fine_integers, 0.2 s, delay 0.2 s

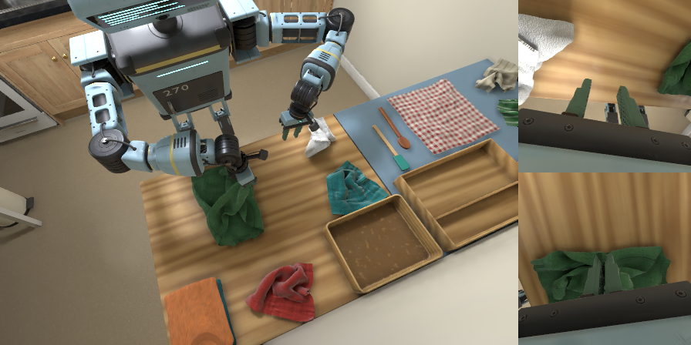R 514 88 936, 8 25 -96, 100 1 9, 4. L 380 299 919, -1 -17 -99, 0 -99 17, 40. Base. Camera 888 6 1704, -45 13 -88, 37 93 -5
51361,8832,93592,-21006,-21401,-3626,394,38042,29873,91908,29690,-15,-118,3988,0,0,0

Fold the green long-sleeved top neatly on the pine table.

51286,12159,90631,-21023,-21443,-3705,624,38045,29880,91887,29686,-16,-120,3988,19,3,0
